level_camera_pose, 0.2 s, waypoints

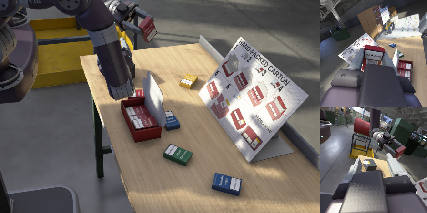R -117 536 990, -22 2 98, 84 -51 20, 75. L -19 520 1157, 77 8 -63, -58 52 -63, 54. Base. Camera 858, 4 61 79, 100 -7 0
R471634497478502598584449520075 L495630539577508437442552437054 B500500500

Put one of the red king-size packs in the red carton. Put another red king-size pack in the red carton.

R470633497476500597584450521075 L468628522537502407420551469052
